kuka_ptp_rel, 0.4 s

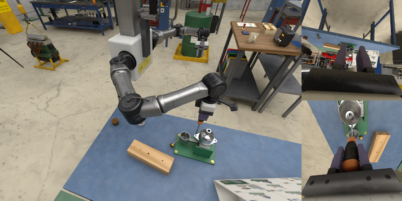R joints 91 52 -76 89 -90 105 28, 562 -348 282, 0 0 -100, 15 -99 0, 29. L joints 71 76 -61 118 -66 74 139, 433 312 257, 9 -57 -82, 99 17 -1, 26. Torso joints 349. Base. Camera 526 -836 787, -31 65 -69, 91 41 -2

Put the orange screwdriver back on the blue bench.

R: PTP_REL {A1 1.47, A2 -2.66, A3 -1.62, A4 4.21, A5 8.62, A6 -5.26, A7 8.59}
R: GRIP(0.0)
L: PTP_REL {A1 -0.18, A2 0.12, A3 -0.09, A4 0.04, A5 -0.07, A6 -0.17, A7 -0.17}
SET_torso({t1 1.7})
